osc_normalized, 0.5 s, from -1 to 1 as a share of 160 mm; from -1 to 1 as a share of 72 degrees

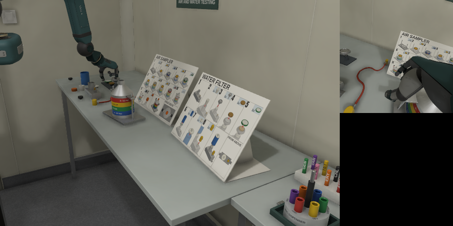R 529 294 1023, 4 43 -90, 100 0 4, 32, tips 15 14 124, 15 79 125, 6 43 74. Base. Camera 230 -1242 1412, 36 86 -36, 92 -38 0

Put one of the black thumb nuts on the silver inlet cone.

[-0.222, 0.506, -0.228, -0.121, -0.034, 0.253, 0.33, 0.000, 0.000, 0.000, 0.000, 0.000, 0.000, 0.000, 0.000, 0.000, 0.000, 0.000, 0.000]
